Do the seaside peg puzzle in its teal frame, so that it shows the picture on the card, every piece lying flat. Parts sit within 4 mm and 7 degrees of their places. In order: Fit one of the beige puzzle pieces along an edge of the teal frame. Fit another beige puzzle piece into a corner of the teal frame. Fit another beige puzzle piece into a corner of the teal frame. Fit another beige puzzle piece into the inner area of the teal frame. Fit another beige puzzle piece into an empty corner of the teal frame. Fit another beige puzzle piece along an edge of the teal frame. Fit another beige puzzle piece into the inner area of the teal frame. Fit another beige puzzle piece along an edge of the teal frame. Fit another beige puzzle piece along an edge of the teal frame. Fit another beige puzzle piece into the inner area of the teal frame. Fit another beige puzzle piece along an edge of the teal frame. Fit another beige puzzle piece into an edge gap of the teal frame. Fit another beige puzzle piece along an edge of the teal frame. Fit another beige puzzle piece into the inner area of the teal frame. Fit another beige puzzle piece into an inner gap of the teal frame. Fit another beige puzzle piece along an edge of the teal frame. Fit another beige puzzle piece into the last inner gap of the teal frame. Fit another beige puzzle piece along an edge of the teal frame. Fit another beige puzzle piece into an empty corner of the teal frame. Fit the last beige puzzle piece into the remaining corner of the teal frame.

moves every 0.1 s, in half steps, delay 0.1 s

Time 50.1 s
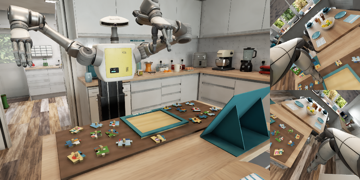C514 R384508425500600500547500412102t509490633i524612635m506605636r489609632e336448528 L527498436500600500453500588074t509510633i516388634m507453580r489456572e577475519

Ri494500499m501452451r500442448
Rm502478462r503468446
Rm501494482r501493467
Ri499500500m501498493
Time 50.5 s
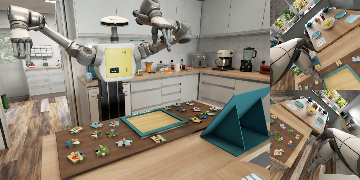C514 R384508425500600500547500412073t509490633i517612634m506547586r489544578e336448528 L527498436500600500453500588074t509510633i516388634m507453580r489456572e577475519

Rm500500495
Rr500500499
hold
hold
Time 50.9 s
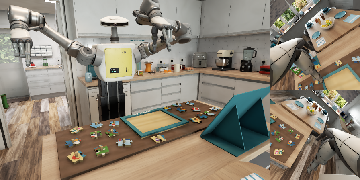C514 R384508425500600500547500412073t509490633i516612634m507547580r489543572e336448528 L527498436500600500453500588074t509510633i516388634m507453580r489456572e577475519

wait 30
R507506506500496500500t501503501i500494502 L505506512500504500500t500497501i500506502
R516516510500492500500t501507501i500490502 L510518523500508500500t501493501i500509502
R531534516500482500500t502510501i500488501 L522538543500516500500t502490501i500512501
R545552524500474500500t502511500i500488500 L533554562500524500500t502489500i500511500
